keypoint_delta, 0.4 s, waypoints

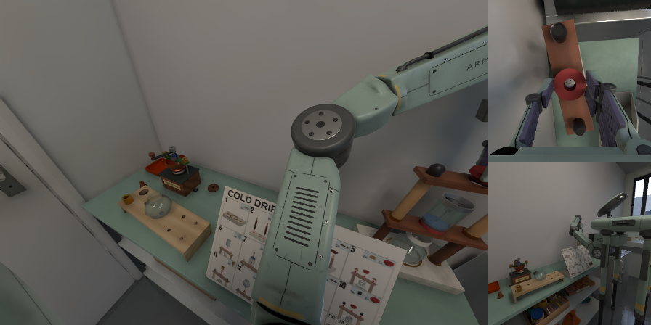R 507 196 264, 22 97 -13, -51 0 -86, 48. Base. Camera 1347, 0 57 82, 100 0 0

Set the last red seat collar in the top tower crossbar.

R499514501494500489506500509 B500500500
